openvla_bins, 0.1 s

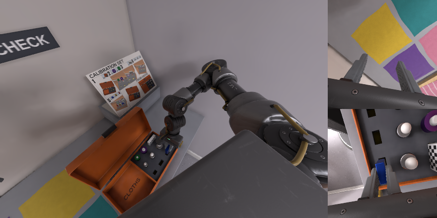R 25 218 612, -12 78 61, -83 -41 37, 15. L -506 240 306, 0 67 74, 2 74 -67, 58. Base. Head -30 48. Camera 709, 0 -67 -74

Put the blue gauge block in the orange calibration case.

128 129 129 128 128 128 0 128 128 128 128 128 128 135 128 128 128 128 128
